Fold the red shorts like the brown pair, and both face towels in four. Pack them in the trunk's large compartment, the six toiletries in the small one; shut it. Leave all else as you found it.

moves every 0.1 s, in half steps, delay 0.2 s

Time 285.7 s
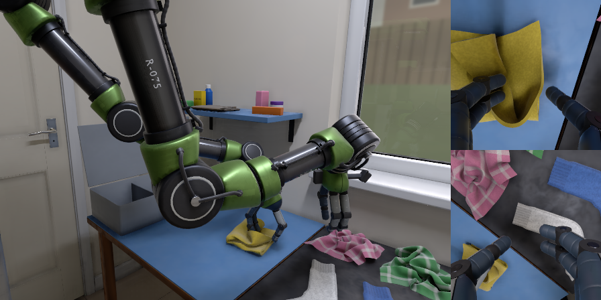C513 R564580409506600506507506400036t500473645i512525647m488526647e482541357 L530607442500600505576503435050t500534645i512467647m488467647e435524434

L463460537500490500500
L455478543500488500500
L455488543500490500500
L464494532500492500500
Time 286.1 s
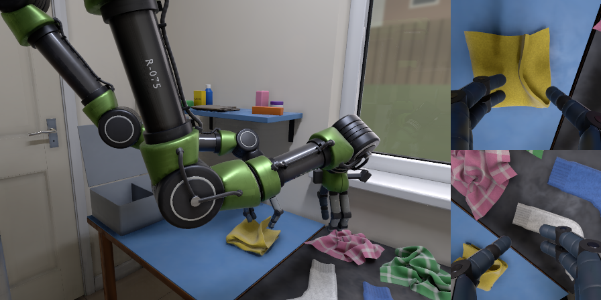C513 R564580409506600506508506400036t500473645i512525647m488526647e483541357 L525597447500600505579503438050t500534645i512467647m488467647e427529434

hold
hold
hold
hold
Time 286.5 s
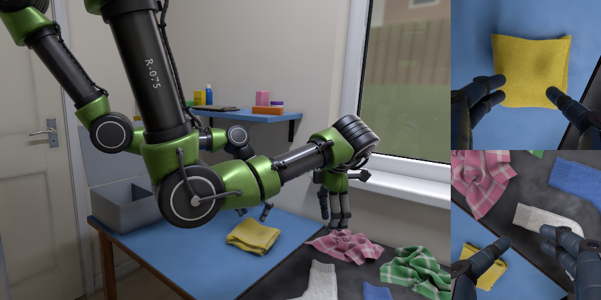C513 R564580409506600506508506400036t500473645i512525647m488526647e483541357 L520597451499600504581503442050t500534645i512467647m488467647e423532435

L486502511497498497500t500499500i500501500m500501500
L472504521495494496500
L462512531491490495500t500496499i500503499m500504499
L459518534489488494500t500499500i500501500m500501500
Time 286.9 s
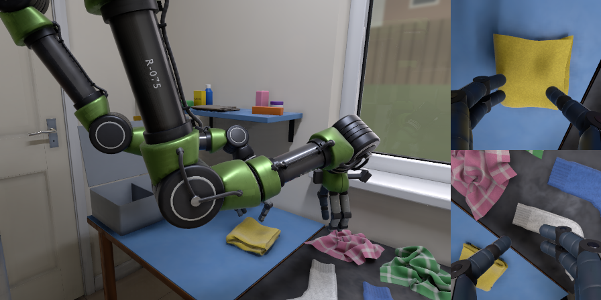C513 R564580409506600506507506400036t500473645i512525647m488526647e483541357 L519597452500600504582502442050t500534645i512467647m488467647e422532435

L459530531489488491500t500496499i500503499m500504499
L466540526490488490500t500501500i500500501m500500501
L472548519492492491500m500499500
L483552512495494493500m500499500
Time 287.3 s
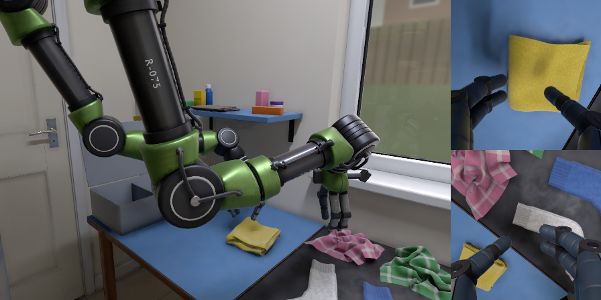C513 R564580409506600506508506400036t500473645i512525647m488526647e483541357 L514599456503600499584497447046t500532645i512469646m488469647e417534436

L491554505t500501501
L494550501500498497500
L497534500
hold
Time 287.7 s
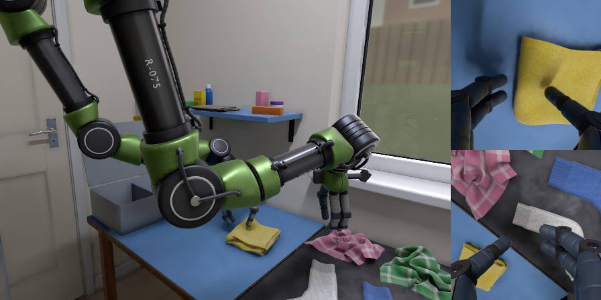C513 R564580409506600506507506400036t500473645i512525647m488526647e483541357 L511607458507600496586492450047t500533645i512469647m488469647e414536436

hold
hold
hold
Lt500499500
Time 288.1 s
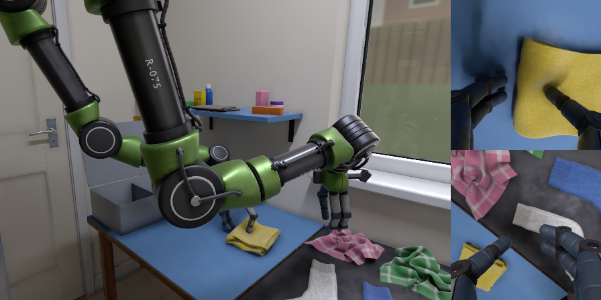C513 R564580409506600506507506400036t500473645i512525647m488526647e483541357 L511612459508600496586491450047t500533646i512469647m488469646e414535437

L498504499
hold
L498504499
L497504500
hold
L497504500
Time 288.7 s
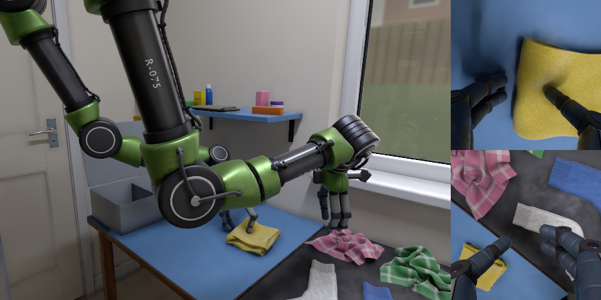C513 R564580409506600506507506400036t500473645i512525647m488526647e483541357 L511612459508600496586491450046t500532645i512469647m488469646e415535437

hold
L496504499
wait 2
L497504500t500498500i500502500m500501500
L498504499t500492498i500507498m500505499
Lt500498500i500502499m500501500
L500504497t500488497i500509498m500509498
Lt500499501i500502501m500502501
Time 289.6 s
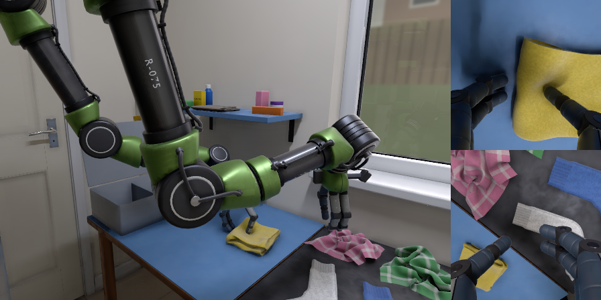C513 R564580409506600506507506400036t500473645i512525647m488526647e483541357 L511613458508600496586491450044t500531645i512471647m488470646e415535437

Lt500495500i500504500m500504500
L498504499t500484495i500512497m500512497
L500504497t500473488i500522492m500522492
Lt500472487i500523492m500523492
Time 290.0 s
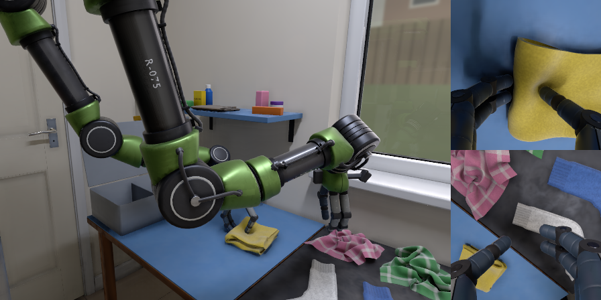C513 R564580409506600506507506400036t500473645i512525647m488526647e483541357 L512613458508600496586491451033t500525644i512476646m488475646e415535437

L500502497t500481492
L500502497t500487496i500513496m500513496
L500502497t500489497i500512497m500511497
L501502498t500485494i500516495m500515495
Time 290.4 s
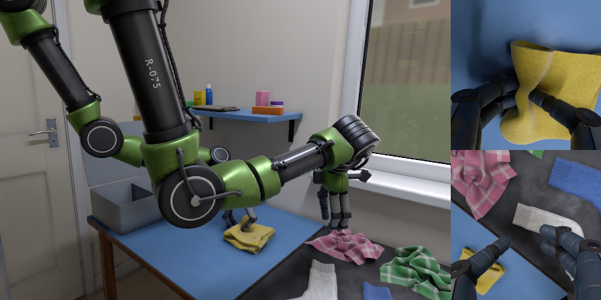C513 R564580409506600506508506400036t500473645i512525647m488526647e483541357 L512613458508600496586491451008t500511639i512486643m488486643e416535437

L503504497i500516494
Lt500482491i500518492m500518493
L503504497i500519492m500519493
L501504496t500481491
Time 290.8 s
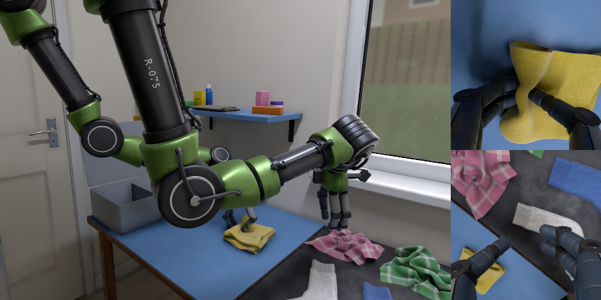C513 R564580409506600506508506400036t500473645i512525647m488526647e483541357 L512613458508600496586491451007t500510640i512486645m488485644e416535437

Lm500519492
L501504496i500519492
Lt500480490i500520491
L501504496m500520492
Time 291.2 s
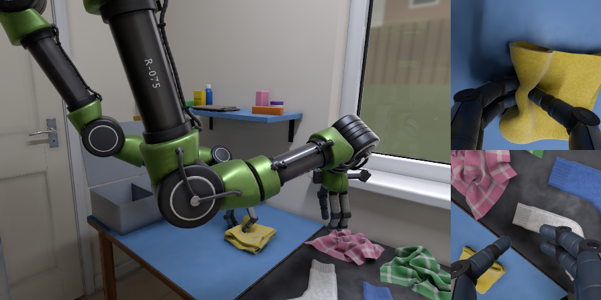C513 R564580409506600506508506400036t500473645i512525647m488526647e483541357 L513613458508600496586492450007t500510641i512487645m488486645e417534437

hold
L501502496
Lm500520491
L501504496
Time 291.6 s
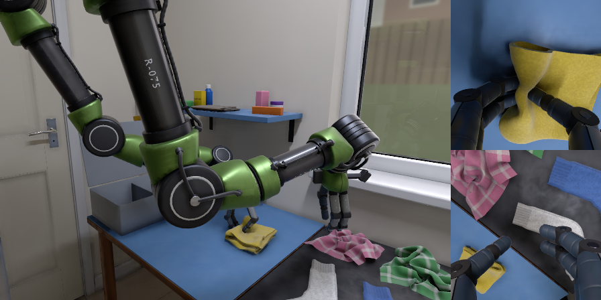C513 R564580409506600506508506400036t500473645i512525647m488526647e483541357 L513613457508600496586492450007t500510641i512486645m488486645e417534437

L500504497
hold
hold
hold
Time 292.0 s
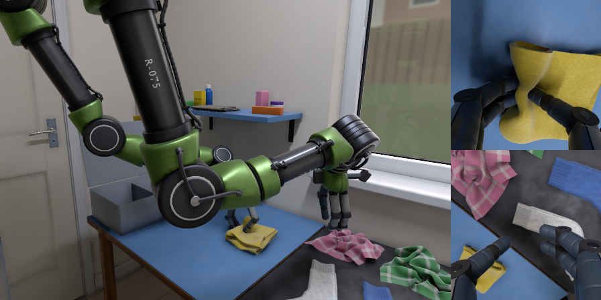C513 R564580409506600506507506400036t500473645i512525647m488526647e483541357 L514613457508600496586492450007t500510641i512486645m488486645e417534437

hold
L495478496504498501500
L492450494507498503500
L489426491512496504500
L486410491515496504500
L479402491513490500500
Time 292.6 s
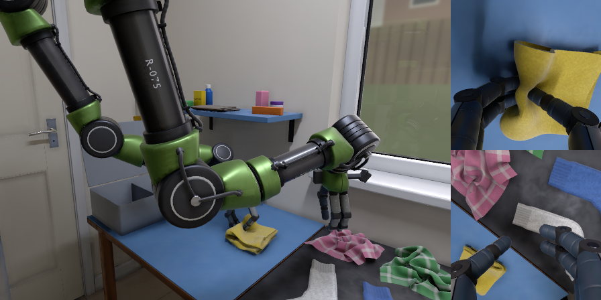C513 R564580409506600506507506400036t500473645i512525647m488526647e483541357 L513608456506600499587494451006t500510641i512487645m488486645e415535435

L471398492510484498500i500521491
L461394491508478493500
L454390491506474492500
L445388491506472492500
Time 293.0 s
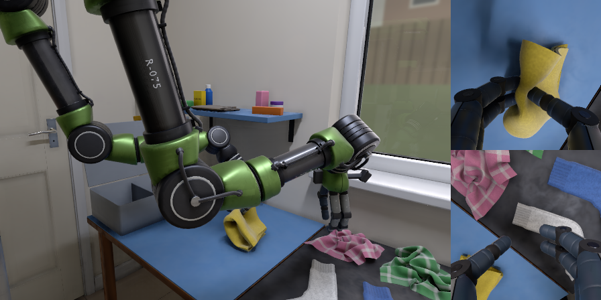C513 R564580409506600506507506400036t500473645i512525647m488526647e483541357 L510592455507600506590497457006t500510641i512487645m488486645e408538431

L438390496505470491500t500480489
L435400504505470491500m500520491
L433410513505468491500
L429418527502466491500
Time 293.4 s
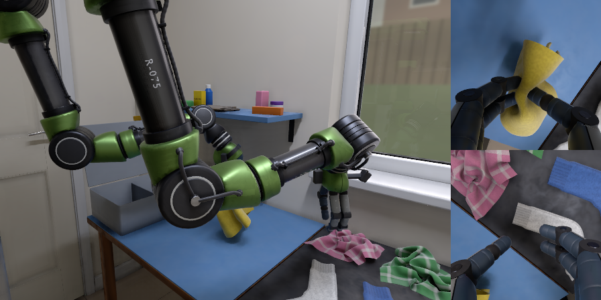C513 R564580409506600506508506400036t500473645i512525647m488526647e483541357 L501575454510599511595493471006t500510641i512487645m488486645e399541428

L420424541499462492500m500520491
L411428556498462493500
L401434564498460493500
L395442575498460493500
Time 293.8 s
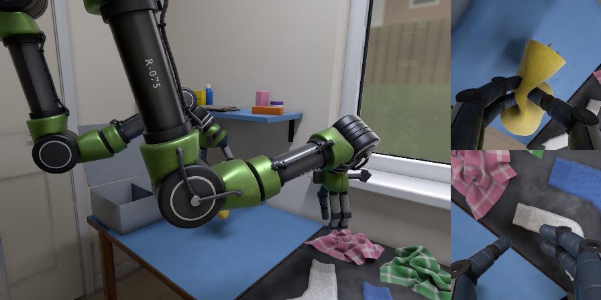C513 R564580409506600506507506400036t500473645i512525647m488526647e483541357 L490563459513598513599488490005t500510641i512488645m488487645e390543426

L392452579498460493500
L393464584498460493500
L394478586499460492500
L394488589499460489500
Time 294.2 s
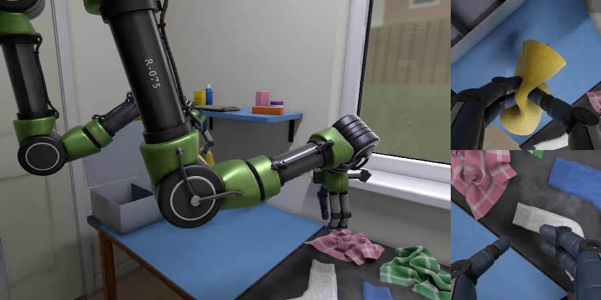C513 R564580409506600506508506400036t500473645i512525647m488526647e483541357 L473555471514598515598484511005t500510641i512488645m488487645e382544423

L395494595501460486500
L395498598503460484500m500520491
L398500600503460484500
L405500598503460484500
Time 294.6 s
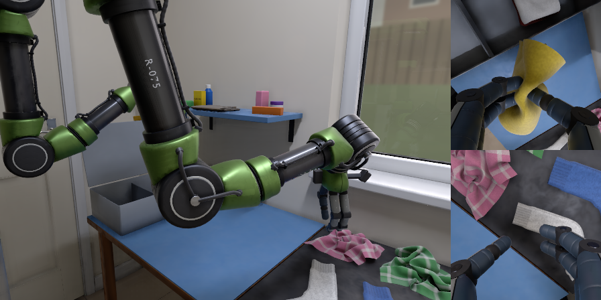C513 R564580409506600506507506400036t500473645i512525647m488526647e483541357 L459553483517597517593479529005t500510641i512488645m488487645e377544419

L414500593504460485500
L430500583505462484500
L446502572507466482500t500479489
L467508569512472479500
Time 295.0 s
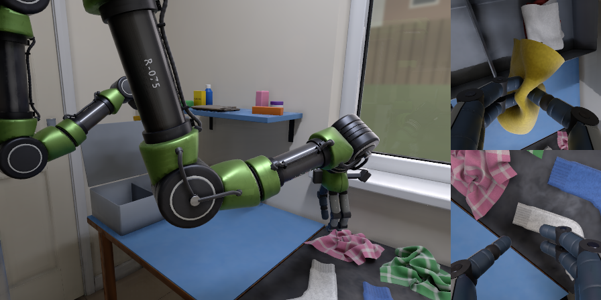C513 R564580409506600506507506400036t500473645i512525647m488526647e483541357 L443553500522595523582469549005t500510641i512489645m488487645e374543413

L487518570515480476500
L506528575519484474500
L521536579519486474500i500520491
L533540581520486475500
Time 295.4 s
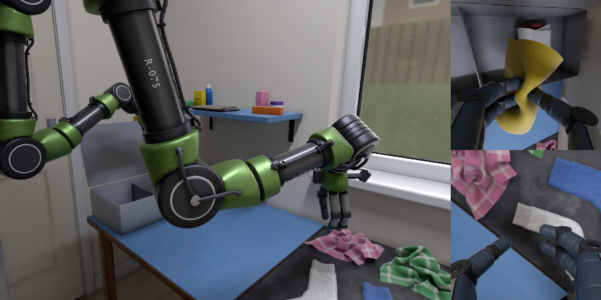C513 R564580409506600506507506400036t500473645i512525647m488526647e483541357 L440555511530590532571457556004t500509641i512489645m488487645e374543412

L538540574519488477500
L528530554514490483500m500520491
L517516529
R498498499 Lt500478488
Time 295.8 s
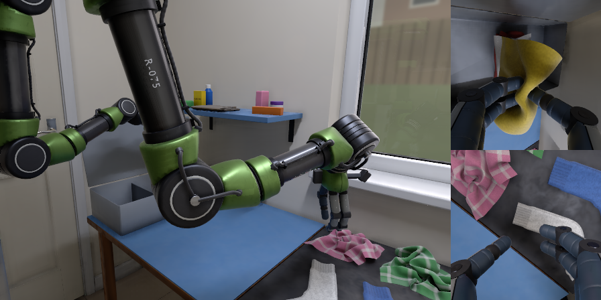C513 R564580409506600506507506400036t500473645i512525647m488526647e483541357 L445561524538582542561444556004t500510642i512489645m488488645e376543414

hold
hold
Li500520490
hold
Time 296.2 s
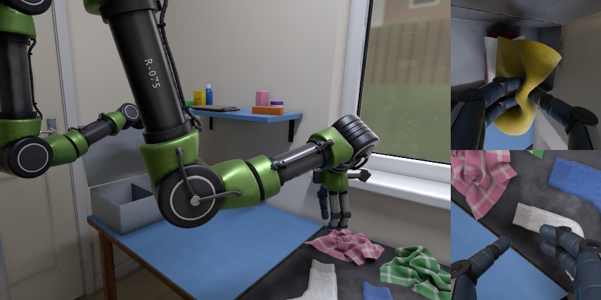C513 R564580409506600506508506400036t500473645i512525647m488526647e483541357 L446562525538581544559442555004t500510642i512489645m488488645e376543415

hold
hold
L500498500
hold
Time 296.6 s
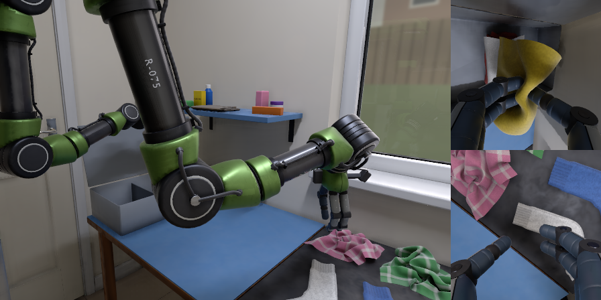C513 R564580409506600506507506400036t500473645i512525647m488526647e483541357 L446562525538581544559442555004t500510642i512489645m488488645e376543415

hold
L498500499
hold
hold
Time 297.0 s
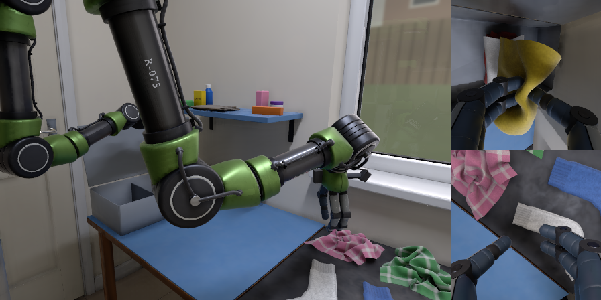C513 R564580409506600506507506400036t500473645i512525647m488526647e483541357 L446562525538581544559442555004t500510642i512489645m488488645e376543415

hold
hold
hold
hold
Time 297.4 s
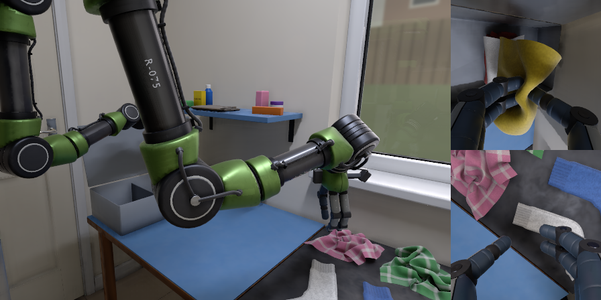C513 R564580409506600506507506400036t500473645i512525647m488526647e483541357 L446562525538581544559442555004t500510642i512489645m488488645e376543415

hold
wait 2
L507498508503498497500
L516500515505498494500
L524500525508498491500
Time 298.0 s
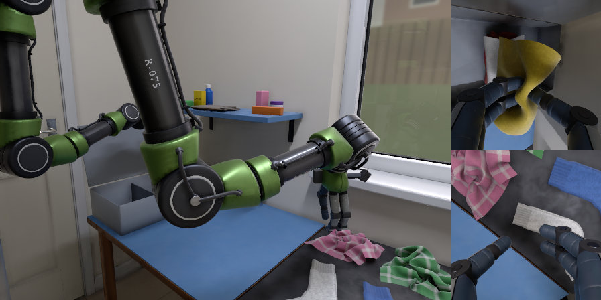C513 R564580409506600506507506400036t500473645i512525647m488526647e483541357 L446562525538581544559442555004t500510642i512489645m488488645e376543415

L527502530509498489500
L529504531509498489500
L529506531509498489500
L530506532509498489500
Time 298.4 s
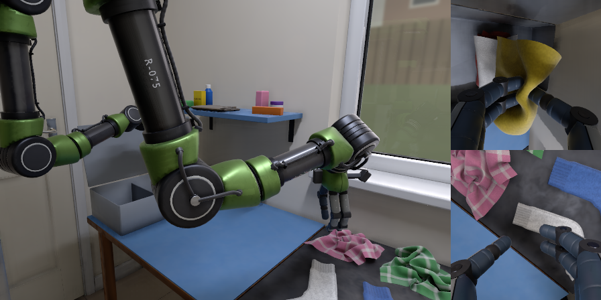C513 R564580409506600506507506400036t500473645i512525647m488526647e483541357 L450563529541578548556437554004t500510642i512489645m488488645e377543418

L532506534509498489500
L534510538508498491500
L538512542
L540516543504498495500
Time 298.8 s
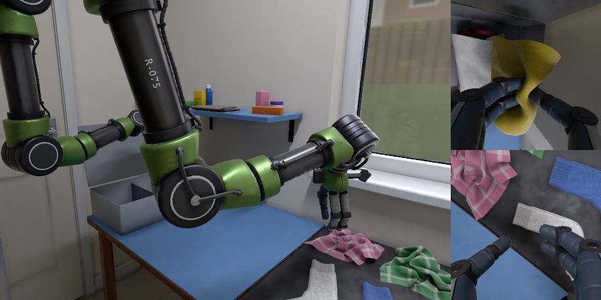C513 R564580409506600506508506400036t500473645i512525647m488526647e483541357 L455564534544574551553433551004t500510642i512489645m488488645e379544421

L540520543501498496500
L532526534
L522532523498498499500
L510540510495498503500
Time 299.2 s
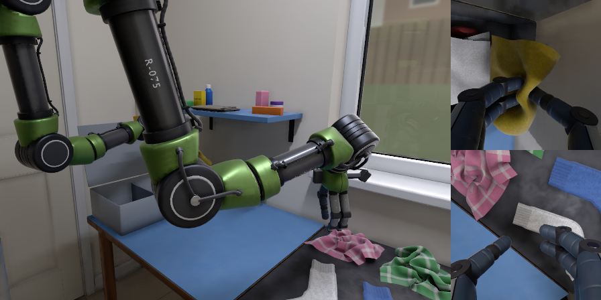C513 R564580409506600506507506400036t500473645i512525647m488526647e483541357 L462567542546571553551430550004t500510642i512489645m488488645e384543429

L501548498489498507500
L492552491487500510500
L487552484486500511500
L481548479487500513500
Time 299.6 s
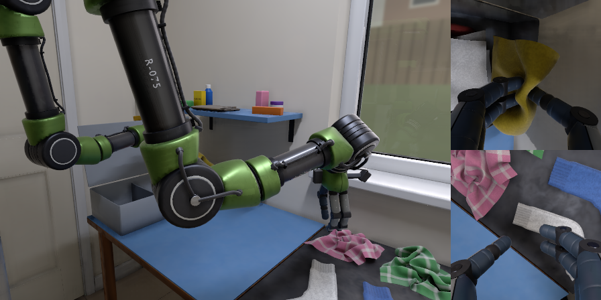C513 R564580409506600506508506400036t500473645i512525647m488526647e483541357 L464573544544574551552433553004t500510642i512489645m488488645e385543432

L476544475488500511500
L473542470488500511500m500520491
L471538469488498508500
L470536468488498508500
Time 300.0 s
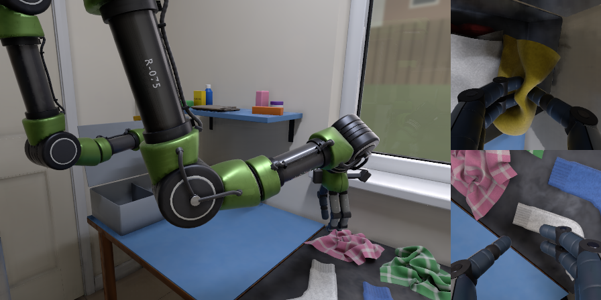C513 R564580409506600506507506400036t500473645i512525647m488526647e483541357 L461581541539580545556440557004t500510642i512489645m488488645e384543431

L471536469491498508500
L470534470492500507500
L471532472492500507500
L473528470
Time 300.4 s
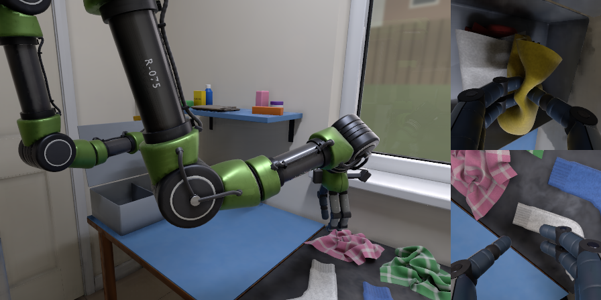C513 R564580409506600506507506400036t500473645i512525647m488526647e483541357 L457587536535584541558446561004t500510642i512489645m488488645e383543427

L473524470
L473520470499500502500
L473516473m500521490
L482510481
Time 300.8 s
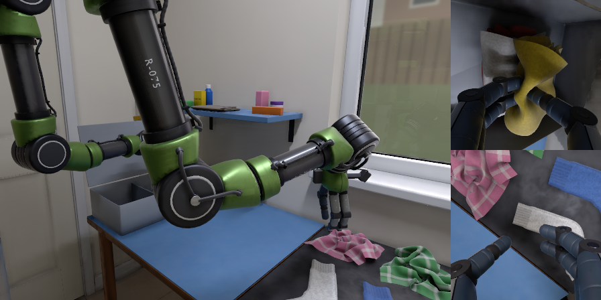C513 R564580409506600506507506400036t500473645i512525647m488526647e483541357 L453592531533586538560449562004t500509642i512489645m488488645e380544423

L489506488
hold
hold
hold
